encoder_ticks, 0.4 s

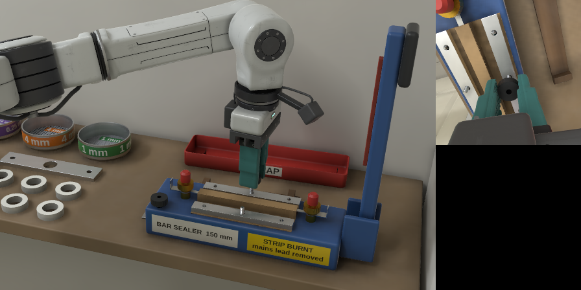R joints 7 78 74 63 -72 -99 -141, 784 -395 94, 0 1 -100, 96 -28 0, 24. Torso joints 305. Camera -92 -416 618, 88 8 -48, 10 -99 3
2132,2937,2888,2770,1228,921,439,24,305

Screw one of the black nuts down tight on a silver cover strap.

2131,2934,2889,2772,1231,924,438,0,305
